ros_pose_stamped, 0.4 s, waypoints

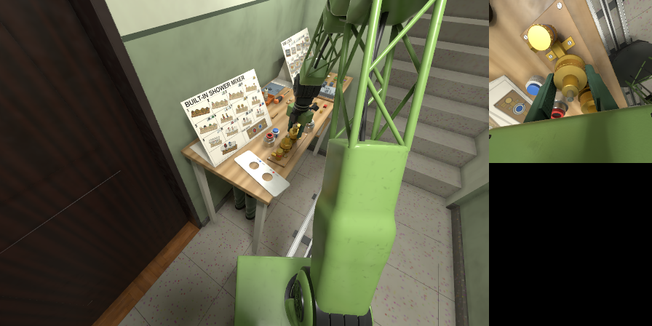R 720 -24 56, 0 0 -100, -79 -62 0, 50. Camera 18 197 641, 66 2 -76, 3 -100 0
pose: {position: {x: 0.7203, y: -0.0239, z: 0.0565}, orientation: {x: -0.899, y: 0.437, z: 0.000, w: 0.001}}
gripper: {position: 0.0499}

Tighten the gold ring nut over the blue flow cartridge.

pose: {position: {x: 0.7202, y: -0.0249, z: 0.0566}, orientation: {x: -0.708, y: 0.706, z: 0.000, w: 0.001}}
gripper: {position: 0.0402}
